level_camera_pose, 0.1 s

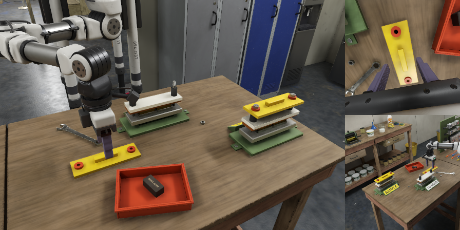R -170 432 516, 0 100 -1, 47 -1 -88, 62. Base. Camera 1343, 1 55 84, 100 -1 0
R457608379500600499547499412062 B500500500

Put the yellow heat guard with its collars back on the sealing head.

R458611379500600499547499412026
